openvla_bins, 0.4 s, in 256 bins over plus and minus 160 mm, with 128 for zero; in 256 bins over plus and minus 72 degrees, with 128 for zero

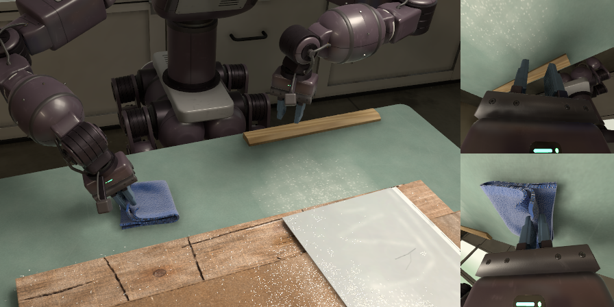R -221 97 1212, 35 66 66, -88 47 0, 8. L 140 -94 1318, -5 81 59, -93 -26 27, 30. Camera 1546, 5 -80 -59

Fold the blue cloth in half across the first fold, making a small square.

127 128 128 128 128 128 81 128 128 128 128 128 128 81
